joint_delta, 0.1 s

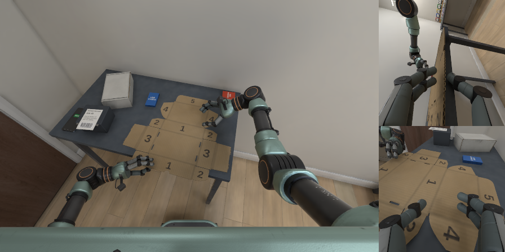R joints 35 3 56 57 -90 -7, 604 -72 835, 3 82 -58, 99 4 11, 59, tips 0 -39 145, 12 37 146, -12 38 147. L joints -12 22 80 112 -77 -102, 386 165 783, 28 -96 -9, -17 5 -98, 19, tips 0 19 145, 12 -18 147, -12 -18 147. Torso joints 694. Base. Head 0 55. Camera 125 1 1444, 57 0 -82, 0 -100 0

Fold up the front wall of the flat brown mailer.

R500500500500500500501t500500500i500500500m500500500 L500500500500500500491t500495500i500505500m500505500 B500500500 E500500
